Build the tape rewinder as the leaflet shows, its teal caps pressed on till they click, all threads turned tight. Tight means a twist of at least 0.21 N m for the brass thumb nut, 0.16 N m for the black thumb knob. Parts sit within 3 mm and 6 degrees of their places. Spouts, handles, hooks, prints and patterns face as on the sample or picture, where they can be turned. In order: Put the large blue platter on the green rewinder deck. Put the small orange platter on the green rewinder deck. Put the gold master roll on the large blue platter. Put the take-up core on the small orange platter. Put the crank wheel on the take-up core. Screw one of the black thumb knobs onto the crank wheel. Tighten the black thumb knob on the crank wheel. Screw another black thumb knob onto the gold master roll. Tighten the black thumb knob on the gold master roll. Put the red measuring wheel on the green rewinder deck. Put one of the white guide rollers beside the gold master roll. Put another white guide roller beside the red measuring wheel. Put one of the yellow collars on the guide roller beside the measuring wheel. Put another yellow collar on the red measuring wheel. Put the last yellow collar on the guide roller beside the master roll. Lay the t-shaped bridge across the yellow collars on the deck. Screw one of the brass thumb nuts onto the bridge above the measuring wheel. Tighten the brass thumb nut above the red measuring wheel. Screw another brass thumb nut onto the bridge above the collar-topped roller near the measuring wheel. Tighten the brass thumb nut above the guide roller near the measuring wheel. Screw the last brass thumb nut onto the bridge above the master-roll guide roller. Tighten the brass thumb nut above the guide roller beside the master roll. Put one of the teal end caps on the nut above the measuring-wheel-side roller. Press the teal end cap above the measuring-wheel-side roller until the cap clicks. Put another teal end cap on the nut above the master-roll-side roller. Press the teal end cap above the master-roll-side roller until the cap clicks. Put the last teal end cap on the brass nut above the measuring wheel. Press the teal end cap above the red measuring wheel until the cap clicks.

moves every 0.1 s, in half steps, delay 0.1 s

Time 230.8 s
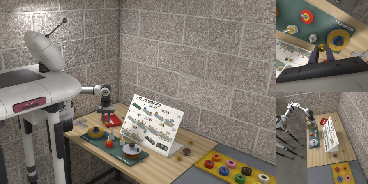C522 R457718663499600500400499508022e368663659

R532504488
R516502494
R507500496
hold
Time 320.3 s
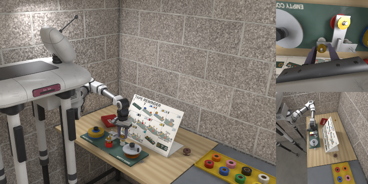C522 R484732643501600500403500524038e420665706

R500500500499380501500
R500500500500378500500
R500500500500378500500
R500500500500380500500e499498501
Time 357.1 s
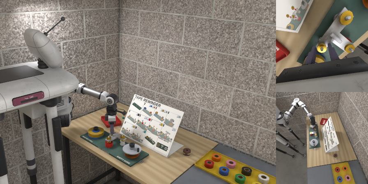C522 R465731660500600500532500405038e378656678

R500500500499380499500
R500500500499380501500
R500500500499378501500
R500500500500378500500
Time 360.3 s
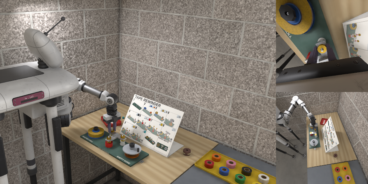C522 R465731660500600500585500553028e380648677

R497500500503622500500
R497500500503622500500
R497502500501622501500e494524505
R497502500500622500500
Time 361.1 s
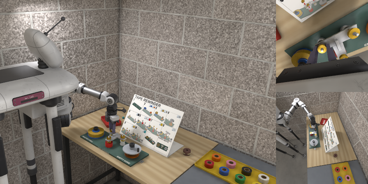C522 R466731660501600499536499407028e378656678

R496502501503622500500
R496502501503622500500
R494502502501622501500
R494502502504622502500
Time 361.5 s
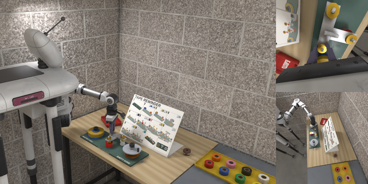C522 R466731659501600499455499411028e378659679

R494502502504622502500
R494502502503624500500
R496502504503624500500e496516501
R496502504503622500500
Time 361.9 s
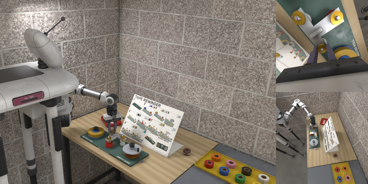C522 R466731659501600499403500474028e378661679

R496502504503622500500
R496502504503622500500
R497502503503622500500
R497502503503622500500
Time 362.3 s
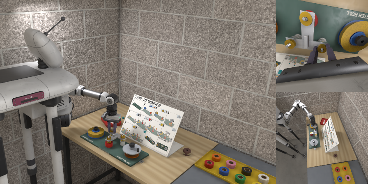C522 R465731659500600499415501553028e378663679

R497502503503622500500
R497502503503622500500
R497502503503616500500e500512500
R497502503503588500500
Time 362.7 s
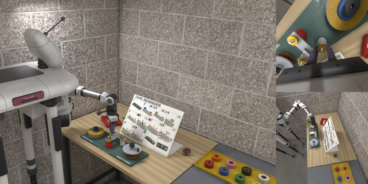C522 R465731660501600499481501598028e377664679

R497502503501554501500
R499502501501524501500
hold
hold
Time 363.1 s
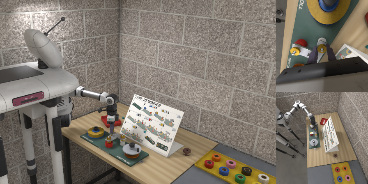C522 R465731660501600499505501600028e377665679

R499502501501500501510
hold
hold
R499500501
R500500500500494500500
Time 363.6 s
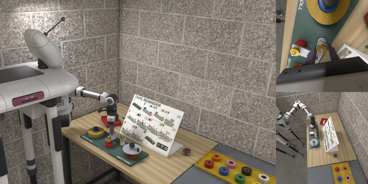C522 R465732660500600500505500600038e377665679

R500500500500456500500
R500500500500414500500
R500500500500388500500
R500500500500382500500
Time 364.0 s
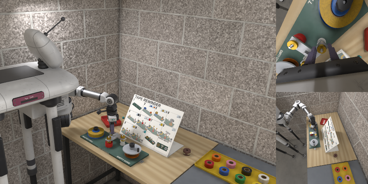C522 R465732660500600500458500591038e377664679

R500500500500380500500
R500500500499380499500e501498499
R500500500499380499500
R500500500499380499500
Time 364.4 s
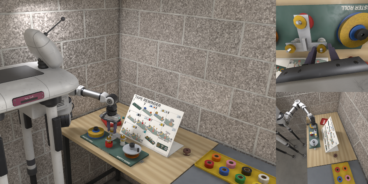C522 R465732660500600500409500541038e378662679

R500500500500378500500
R500500500499378501500
R500498500499380501500
R500498500499380499500
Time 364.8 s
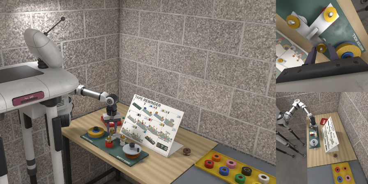C522 R465732660500600500413500450038e378660679

R500500500499380499500e499496499
R500502500500378500500
R500500500500378500500
R500500500500380500500
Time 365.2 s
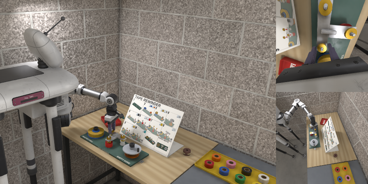C522 R465732660500600500479500402038e378658679

R500500500499380499500
R500500500499380499500
R500500500500380500500
R500500500499380501500
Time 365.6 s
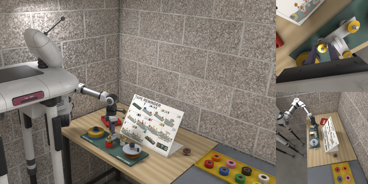C522 R465732660501600500549500413038e378656678

R500500500499378499500e500490497
R500500500499378499500
R500500500500380500500
R500498500499380501500
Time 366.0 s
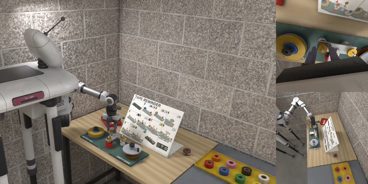C522 R465732660501600500597499477038e378654678

R500500500500380500500
R500500500499380499500e504488496
R500500500499384499500
R500500500497394500500
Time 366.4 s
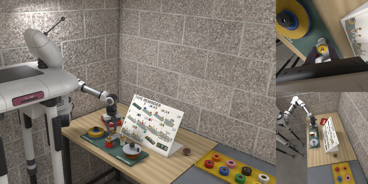C522 R465732660501600500583499556038e379650677

R500500500499432501500
R500500500500472500500
hold
R500500500500500500462
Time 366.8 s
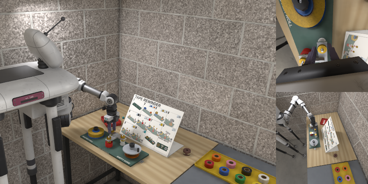C522 R465732660501600500554500584038e380648676

hold
hold
hold
hold
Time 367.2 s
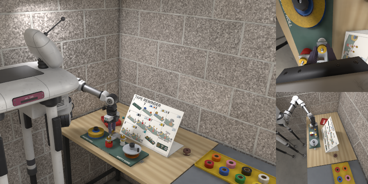C522 R465732660500600500554500584028e380648677

hold
R500500500500508500500
R500500500500544500500
R500500500500586500500
R500500500501612499500
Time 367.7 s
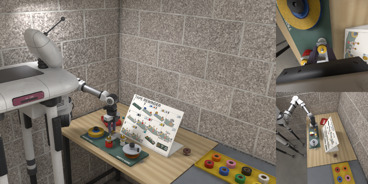C522 R465732660500600500576500565028e380649677

R500500500503618500500
R499500499503620500500e494524505
R499500499501620499500
R497500500500622500500
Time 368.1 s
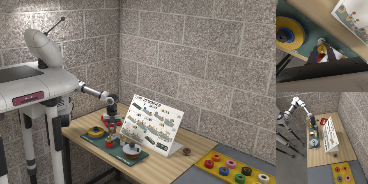C522 R465732660500600500600500500028e379652678

R496500498500622500500
R496500498500620500500
R496500498501620501500
R494500500501620501500
